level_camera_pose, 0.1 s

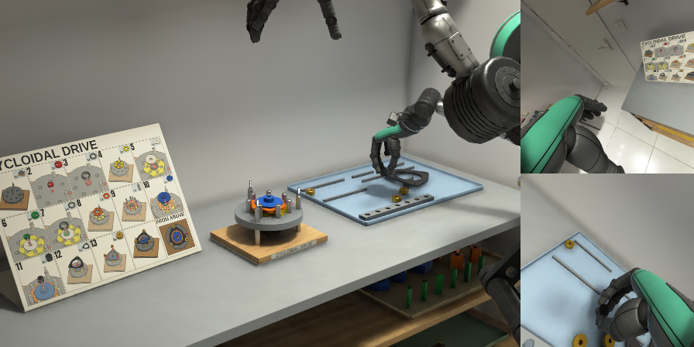R 318 689 1961, -1 100 1, -65 -2 76, 12, tips 15 32 124, 24 60 125, 6 58 125, -10 42 56, -22 42 51. L 52 207 1199, 0 100 -1, 100 0 3, 96, tips 15 12 123, 21 -106 124, 4 -106 125, -13 -107 122, -28 -104 102. Base. Camera 1572, 0 34 94, 100 0 0
R579672740499600501435498576012t500500500i500500500m500500500r500500500l500500500 L513552550500600499600500503096t500500500i500500500m500500500r500500500l500500500 B500500500

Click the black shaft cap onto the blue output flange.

R568670733499600501432498574000t501514496i499493498m499493497
